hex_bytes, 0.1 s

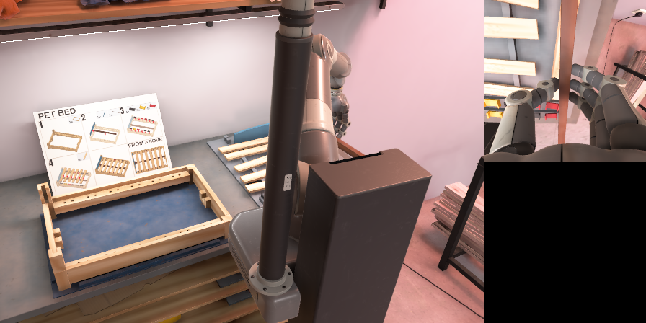R 367 798 1457, 6 100 5, 85 -8 53, 15, tips 0 -21 175, 30 17 178, 0 17 178, -30 17 178. Base. Camera 919, 2 54 84, 100 -3 0

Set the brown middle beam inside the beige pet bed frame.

8066D27DB7E180F76AFFF800800800800800800800800800800800800800800800
